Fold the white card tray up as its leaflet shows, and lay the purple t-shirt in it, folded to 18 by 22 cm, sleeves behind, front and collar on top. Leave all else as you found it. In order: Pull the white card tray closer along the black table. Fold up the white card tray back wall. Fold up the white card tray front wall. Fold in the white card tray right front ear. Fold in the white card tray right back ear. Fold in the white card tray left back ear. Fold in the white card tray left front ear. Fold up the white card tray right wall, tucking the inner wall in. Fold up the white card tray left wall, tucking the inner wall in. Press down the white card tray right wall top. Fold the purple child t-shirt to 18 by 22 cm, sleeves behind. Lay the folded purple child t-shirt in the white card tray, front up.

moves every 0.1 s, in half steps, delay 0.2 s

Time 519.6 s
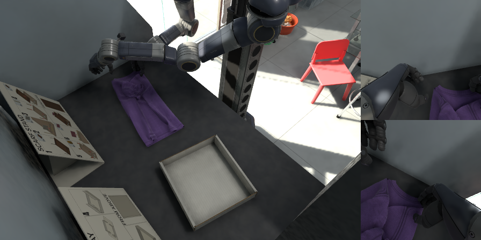C555 R437741499484598487438500578036t515521624i521572625m504572625r487573622l473574609e500713549 L406717479505598517587504451036t515479624i521428625m504427625r487427622l472425609e500682457

hold
R502504500
Rt500499500
hold
Rt500499499
hold
Rt500505500i500496500m500496500r500496500l500496500
R504504498t500504500i500495500r500495500l500495500
R506504496i500495500m500495500l500495500
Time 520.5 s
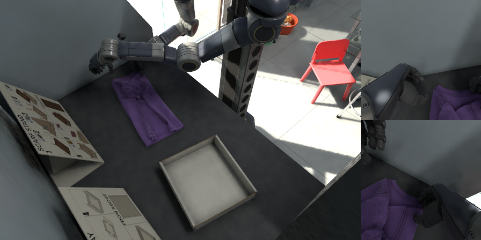C555 R437741499484598486438501579036t515521624i521572625m504572625r487572621l473574609e500713550 L406717479505598517587504451036t515479624i521428625m504427625r487427622l472425609e500682457

R504504494t500505500i500495500m500495500r500495500l500495500
R504504494i500495500m500495500r500495500l500495500 L502498500
R506504494t500504500i500495500m500495500r500495500l500495500
Rt500505500i500495500m500495500r500495500l500495500
